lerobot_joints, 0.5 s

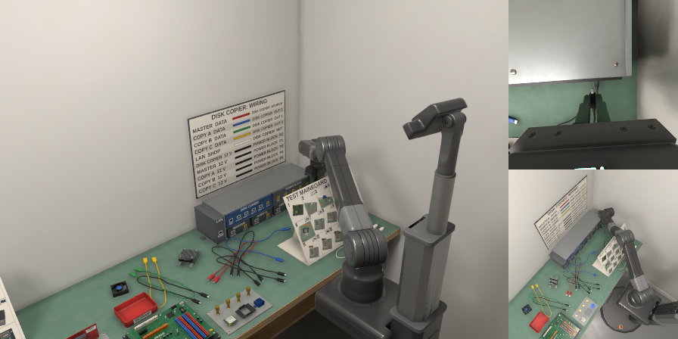R joints 31 69 35 5 68 -33, 684 -425 102, 16 0 -99, 1 -100 0, 10. Torso joints 536. Base. Camera -664 1061 1189, 69 -57 -44, -65 -76 -4
{"j1.pos": 30.7, "j2.pos": 69.2, "j3.pos": 34.6, "j4.pos": 5.1, "j5.pos": 68.4, "j6.pos": -32.9, "grip.pos": 9, "t1.pos": 535.8, "forward.pos": 0.0, "left.pos": 0.0, "turn_left.pos": 0.0}

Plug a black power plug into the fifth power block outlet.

{"j1.pos": 30.6, "j2.pos": 69.6, "j3.pos": 33.7, "j4.pos": 5.3, "j5.pos": 68.6, "j6.pos": -32.8, "grip.pos": 0, "t1.pos": 535.8, "forward.pos": -0.1, "left.pos": 0.1, "turn_left.pos": 0.0}
